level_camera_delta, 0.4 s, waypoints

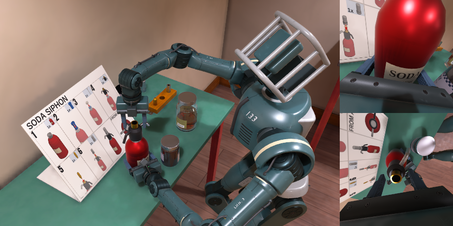R -132 834 873, 0 100 -1, 100 0 2, 62. L -137 1035 883, -48 17 86, 87 0 49, 93. Base. Camera 1914, 0 66 75, 100 0 0

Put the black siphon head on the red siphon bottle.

R500500500500401501500 L500500500500500500483 B500500500
